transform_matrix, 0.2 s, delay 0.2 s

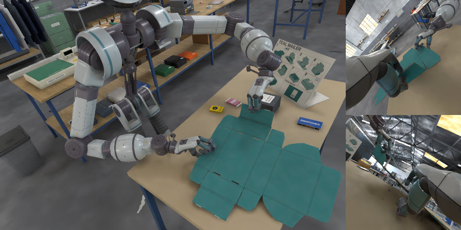R 582 -85 853, 71 33 -61, 57 24 79, 30, tips 24 23 134, 24 93 137, 8 54 93. L 677 169 975, 16 -21 -96, -9 97 -23, 0, tips 26 -47 133, 28 -66 134, 9 -56 79. Base. Camera 1049 -662 1673, -61 52 -60, 73 67 -17
right matrix: -0.410 0.567 0.715 0.582 0.912 0.237 0.334 -0.085 0.020 0.789 -0.614 0.853; gripper: 0.030; thumb: 0.024 0.023 0.134; index: 0.024 0.093 0.137; middle: 0.008 0.054 0.093
left matrix: -0.983 -0.090 0.160 0.677 -0.123 0.970 -0.209 0.169 -0.136 -0.225 -0.965 0.975; gripper: 0.000; thumb: 0.026 -0.047 0.133; index: 0.028 -0.066 0.134; middle: 0.009 -0.056 0.079
base: 0.000 0.000 0.000

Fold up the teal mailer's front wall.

right matrix: -0.409 0.567 0.715 0.595 0.912 0.237 0.334 -0.084 0.020 0.789 -0.614 0.853; index: 0.024 0.094 0.136
left matrix: -0.983 -0.090 0.160 0.676 -0.123 0.970 -0.209 0.176 -0.137 -0.225 -0.965 0.953; thumb: 0.030 -0.060 0.128; index: 0.031 -0.053 0.126
